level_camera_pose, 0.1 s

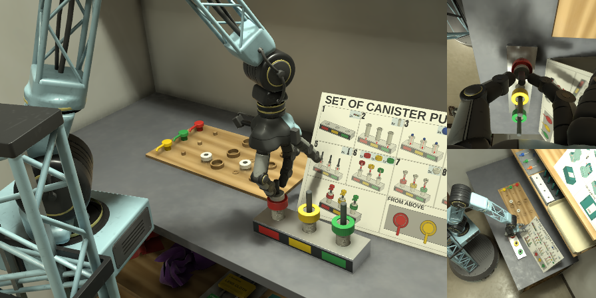R 56 653 1021, 1 100 1, 65 -1 76, 21, tips 0 -23 176, 30 125 157, 0 21 178, -30 124 157. Camera 1637, -5 48 88, 100 10 0
R514663505501600501565499576021t500500500i500500500m500500500r500500500

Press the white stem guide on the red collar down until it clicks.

R514664506500600501565499576008t500507498i500497503m500490497r500496504
